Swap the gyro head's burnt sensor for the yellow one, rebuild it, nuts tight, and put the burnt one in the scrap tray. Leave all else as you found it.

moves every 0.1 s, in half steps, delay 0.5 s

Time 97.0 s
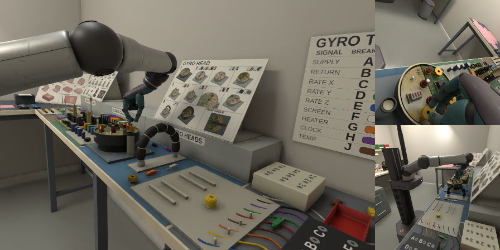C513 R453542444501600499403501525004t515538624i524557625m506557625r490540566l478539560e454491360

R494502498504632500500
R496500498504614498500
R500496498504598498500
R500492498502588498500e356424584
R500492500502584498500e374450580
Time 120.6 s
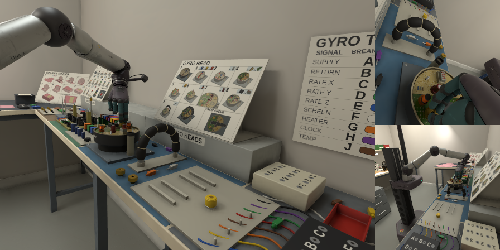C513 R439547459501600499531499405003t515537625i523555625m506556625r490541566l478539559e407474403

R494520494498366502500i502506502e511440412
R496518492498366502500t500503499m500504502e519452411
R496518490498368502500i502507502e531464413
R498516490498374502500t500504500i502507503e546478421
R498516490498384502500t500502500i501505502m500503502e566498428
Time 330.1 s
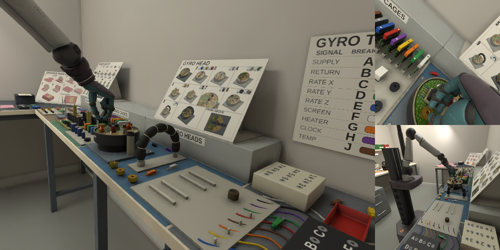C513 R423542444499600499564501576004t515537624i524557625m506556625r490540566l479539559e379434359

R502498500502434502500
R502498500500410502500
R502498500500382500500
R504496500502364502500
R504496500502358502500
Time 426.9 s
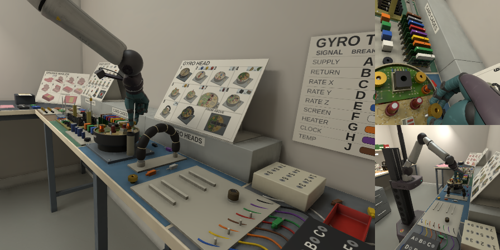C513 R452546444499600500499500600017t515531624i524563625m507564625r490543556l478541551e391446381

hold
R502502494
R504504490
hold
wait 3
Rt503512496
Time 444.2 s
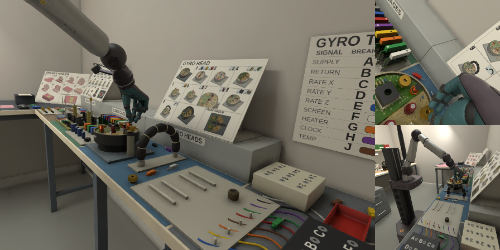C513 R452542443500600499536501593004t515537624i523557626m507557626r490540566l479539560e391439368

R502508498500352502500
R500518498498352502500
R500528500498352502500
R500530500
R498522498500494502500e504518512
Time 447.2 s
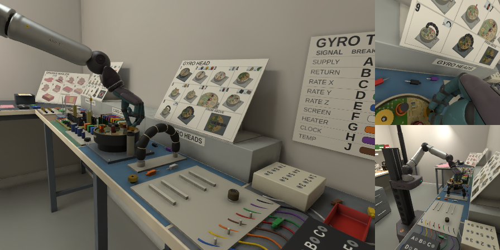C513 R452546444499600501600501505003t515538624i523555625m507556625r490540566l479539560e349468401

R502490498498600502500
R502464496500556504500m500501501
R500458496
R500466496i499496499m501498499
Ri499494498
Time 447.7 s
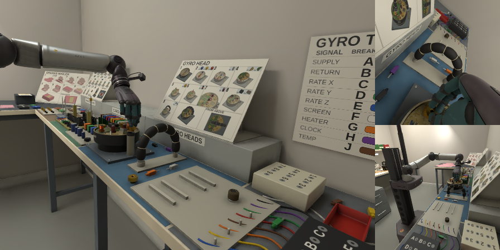C513 R452546444501600501557500418004t515538624i524557626m506557626r490540566l479539560e360492416

Ri499494498
R500498498500500500500
R500500496500498500500
R498504496500460500500
R496508496500412500500e398486487
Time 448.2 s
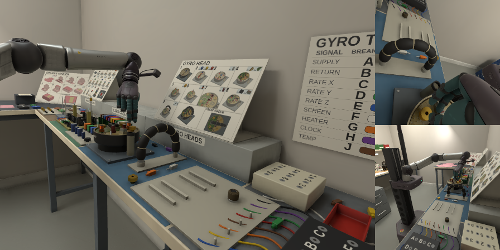C513 R452541444500600500516500401007t515538624i525562627m506558626r490540566l479539560e374493418

R494506494500374500500e361466470
R494502492500358498500
R498500492500354498500
R500500492500352498500
R502500492502356498500e479362407
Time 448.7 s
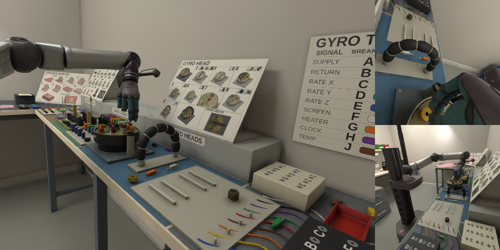C513 R452541444499600501527501404004t515537624i524557625m507557626r490540566l479539560e373493418

R502500492502360498500
R502500494502374496500
R500498496502392496500
R500496496504408496500
R500494498504416498500
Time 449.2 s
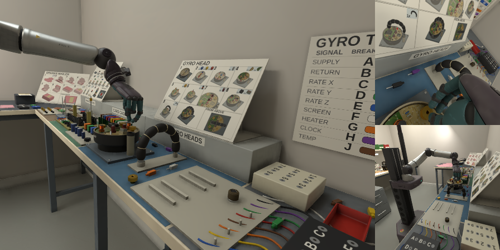C513 R452542444498600500597502477004t515537624i524557625m507556626r490540566l479539560e349478408

R502492498504418498500e627442410
R502492498502416500500e616464427
R502494498502416500500e604482443
R502494498504404500500
R504494500504386500500e603514479
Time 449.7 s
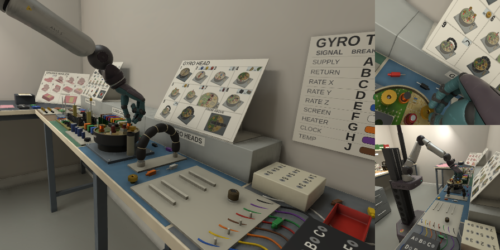C513 R452543443499600499581502558004t515537624i524557625m507556626r490540566l479539560e366448384

R504494500504370500500
R504496500504360502500
R504498500502354502500
R504498498502352502500
R502502498500352502500
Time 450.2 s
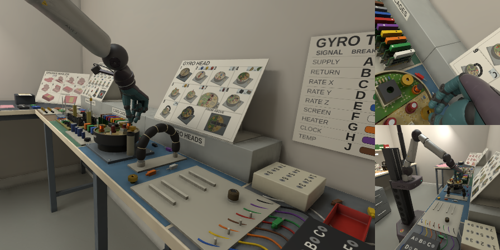C513 R452542443500600498529502596004t515537624i524557625m507556626r490540566l479539560e390440369

R502506498500352502500
R502516498498354502500
R500528500498354502500e538610585
R500532498498396502500
R498526498498484502500
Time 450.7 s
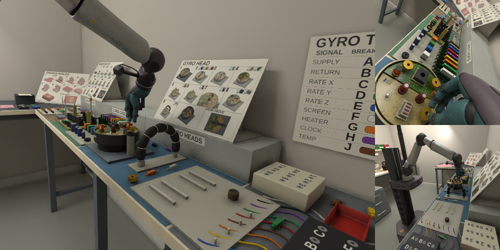C513 R453542444501600500431501572004t515537624i524557625m507556626r490540566l479539560e412450373

R500514494498568500500
R502512494500618500500
R504512494500632500500i500502501e468422439
R504512494500636502500e452418441
R502512494500636500500m500501501e436420448
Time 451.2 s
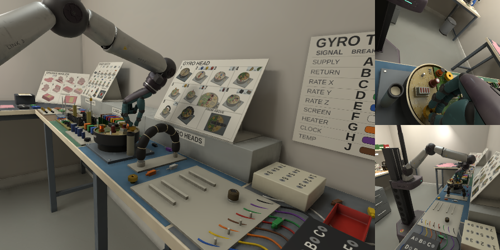C513 R453546445500600501401500483004t515537624i524556625m507556625r490540566l479539560e424470388

R502512494498638500500i500503502m500502501e427424452
R502512494498638500500i500504502e417434458
R502512492498638500500i500505502e409444471
R500512492500632500500e404456487
R500512492500622500500i501506502m500503501
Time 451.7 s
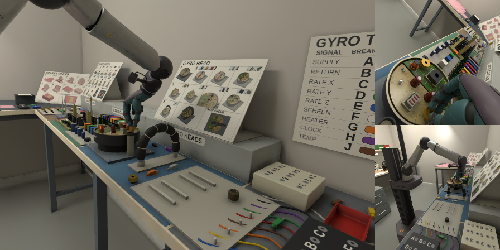C513 R452546444500600501422499562002t515537624i524554624m506555625r490540566l479539560e420457378

R498514492498612500500i501506502
R498514494498602500500i501507502
R498516494498592500500m500501501
R498516496498584500500
R498518496496586500500
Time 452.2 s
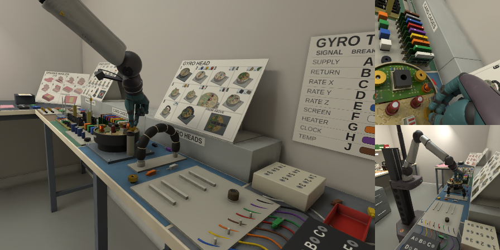C513 R452546444499600500511500599002t515537624i523554625m506556625r490540566l479539560e401443370

R498518496496594500500i502507502
R498516496496602500500
R496514496496614500500i502508502
R496514498496622500500m500501502e399696613
R496514498496630500500i502508502e455684597
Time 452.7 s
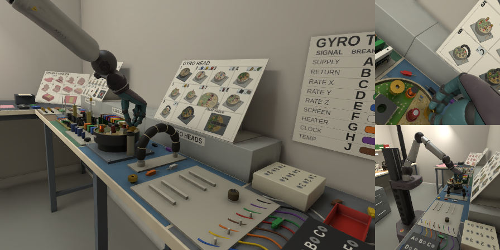C513 R452546443499600501573500568003t515537624i523555625m506557625r490540566l479539560e379443378

R496514500498634502500i502508502e512654582
R498514500498636502500e560618568
R500514500498636502500e600588559
R500514500498636502500e627564548
R500512500500634502500m500502501e641544534
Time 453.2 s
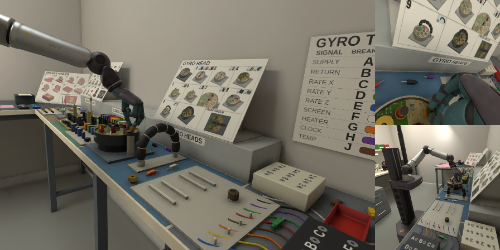C513 R452546444500600501600500494003t515537624i523555625m506556625r490540566l479539560e347472403

R500490500500600502500i501507502e614510515
R502464498500556502500e574482500
R502456496m500501501
R500466496i499496500m500499500
Ri499494499m500499499
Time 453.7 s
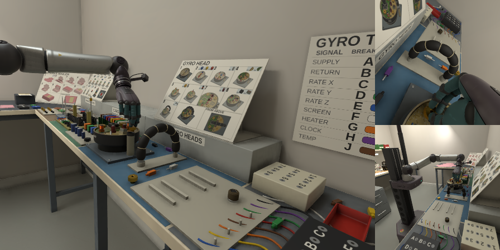C513 R452546444501600500548500412004t515537624i524557625m506556625r490540566l479539560e359496417

Ri499494498m500499499
hold
R500498496500498500500
R500502496500460500500
R498508494502412500500
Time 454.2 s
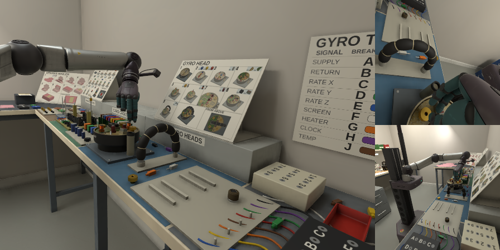C513 R452541444500600500516500401007t515538624i524561627m506557626r490540566l479539560e374495418

R494508494502374500500e361464470
R494502492500358500500e363446454
R498498492500354498500e388422439
R502498492500352498500
R502500492502358496500
R502500492502364496500
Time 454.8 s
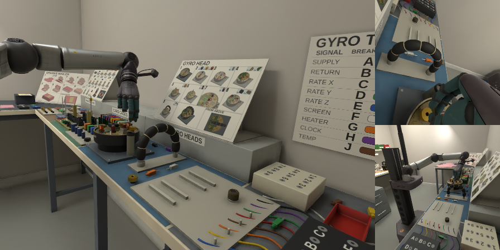C513 R452541445500600501535501407004t515537624i524556625m506557625r490540566l479539560e368493417

R500502494502376496500
R500500494502392498500
R500498496502406498500
R500494498502414498500
R502492498504416498500
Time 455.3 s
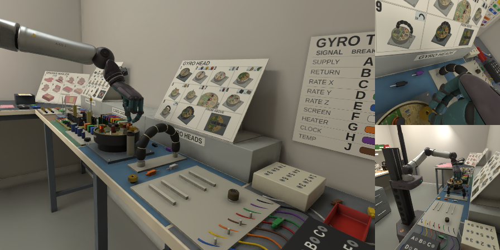C513 R452542444498600500599502487004t515537624i524556625m506557625r490540566l479539560e348473404

R502492498504416498500e624462416
R502492498504418498500e608480435
R502492500504408500500e599498457
R502494500502390500500
R504494500502372502500
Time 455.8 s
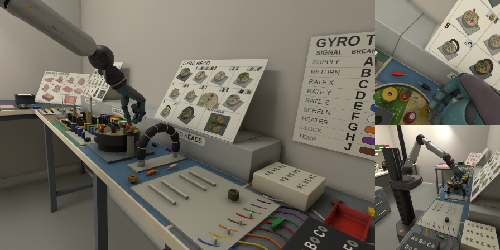C513 R452543443499600499578502562004t515537624i524556625m506557625r490540566l479539560e371444381

R504496500504360502500
R504496500504354502500
R504498500502352502500e599576549
R502500498500352502500
R502506498500352502500
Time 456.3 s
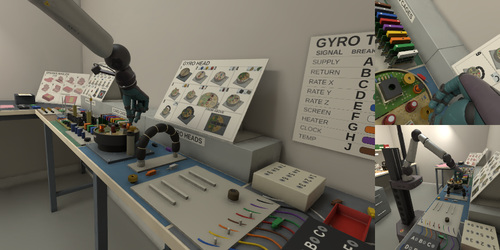C513 R452542443500600498522501597004t515537624i524556625m506557625r490540566l479539560e395440368

R502516498500354502500
R500528500498354502500e538612585
R498532500498388502500e518590572
R498526498498474502500e507534526
R500514494498560502500e499472474
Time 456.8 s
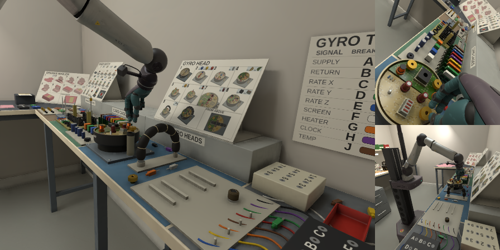C513 R453542444501600500425501566004t515537624i524556625m506557625r490540566l479539560e416453375

R502512494500614500500e488434446
R504510494500632500500e472420437
R504510494500636500500i500502502e456418437
R504510494500638502500i500503502e442420444
R502512494500638500500
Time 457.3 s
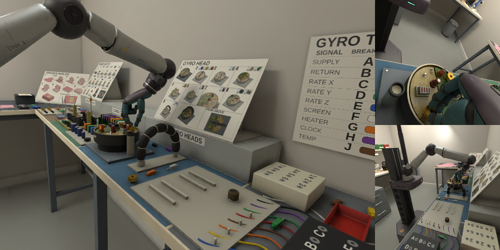C513 R453546444500600500401500484003t515537624i524556625m506556625r490540566l479539560e424470388

R500512494498638500500i501504501m500501501
R500512494498638500500
R500512492498632500500i501506502
R500512492500622500500
R498512492498610500500i501507502e407484521
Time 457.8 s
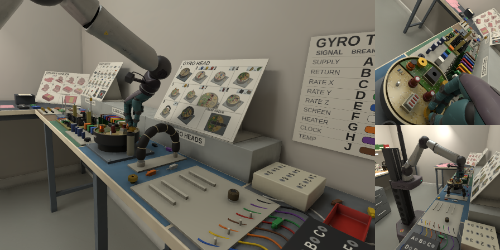C513 R453546444500600500427499569002t515537624i523554625m506556625r490540566l479539560e417454376

R498514494498600500500e395500545
R498514494498592500500i501507502e386516565
R498516496498586500500m500502501e380530578
R498516494498586500500e367554592
R498516496496592502500i502507502
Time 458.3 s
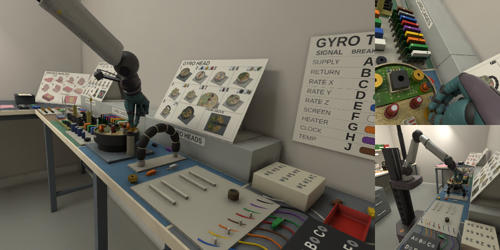C513 R452546444500600500518500598002t515537624i523554625m506556625r490540566l479539560e399441369

R498516496496596500500m501502502
R498514496496608500500i502508503
R496514498496620500500i502509503
R496514500498630500500
R498514500498636500500
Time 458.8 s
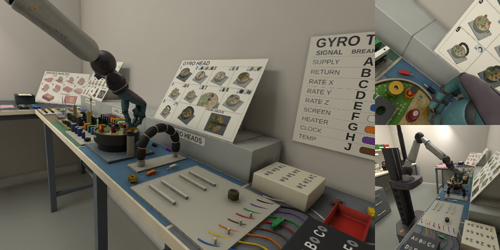C513 R452546443500600501576500564003t515537624i523555625m506556625r490540566l479539560e375444381

R498514500498636500500i501510503
R500514502498636502500i501510502e586602566
R502514500498636502500m500502501e618578555
R502514500500636502500e639556542
R502494498500608502500i502509502e623528524
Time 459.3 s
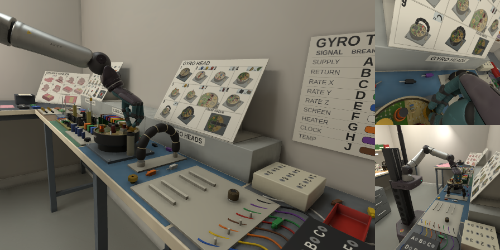C513 R452546444500600501599500489003t515537624i524555625m507556625r490540566l479539560e347474404

R502466498500566502500m499502502
R502454496
Ri500496499m500499499
R500484496i499492499
R502496498500500502500i499493499m500498499
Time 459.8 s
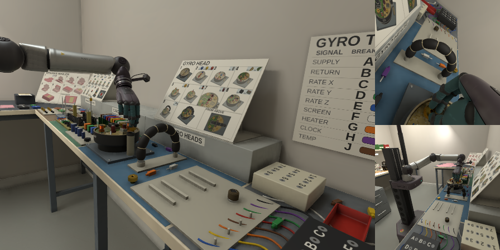C513 R452546444501600500543500410004t515537624i523556625m507556625r490540566l479539560e364495418

Ri499496499
hold
hold
R498504496502468500500
R496510496502422500500
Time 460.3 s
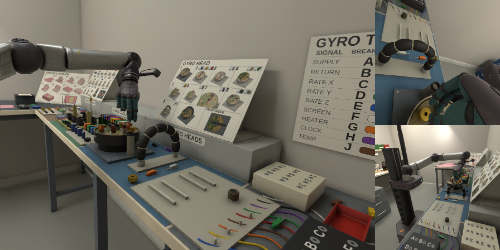C513 R452541444500600500515500401006t515537624i525560626m506557626r490540566l479539560e374494418

R492510496502380500500e365470474
R494506494500358498500e359452456
R498500492500352498500
R500498492500352498500
R500498492500356496500
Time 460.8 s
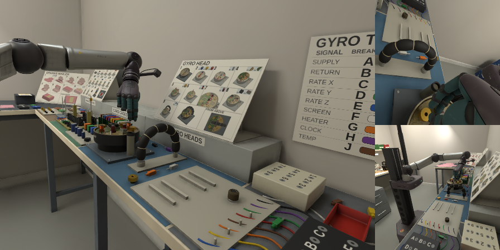C513 R453541444500600500519500402004t515537624i524556625m506556626r490540566l479539560e374493418

R500500492502362496500
R500502492502374496500
R502500494502392498500
R502498496502406498500
R500494498504414498500e633412398
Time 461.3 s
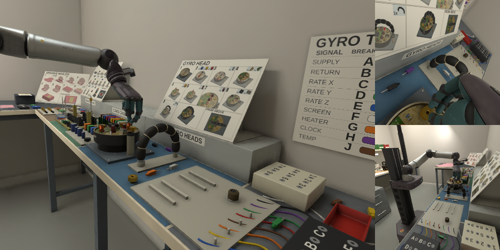C513 R452542444498600500593502462004t515537624i524556625m506556626r490540566l479539560e349480408

R500492498504416498500e627438408
R502492498504416498500e618460421
R502494498502416498500
R502494498502410500500
R502494500504392500500
